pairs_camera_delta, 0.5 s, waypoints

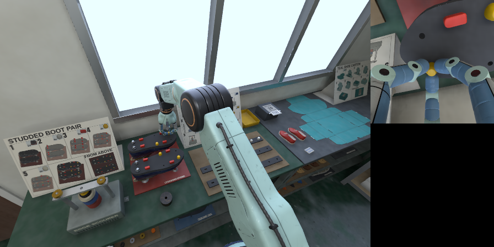R -91 48 858, -1 73 68, -91 -29 30, 10, tips 0 -13 146, 11 6 146, -12 7 146. Base. Camera 767, 0 -73 -68

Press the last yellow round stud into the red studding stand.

position x=+0 y=+9 z=+8 rotation rx=-0.3 ry=+0.4 rz=+0.1 grip=-1 thumb thumb_x=+0 thumb_y=+18 thumb_z=-11 index index_x=-25 index_y=-14 index_z=-20 middle middle_x=+25 middle_y=-15 middle_z=-18 | base forward=+0 left=+0 turn_left=+0.0
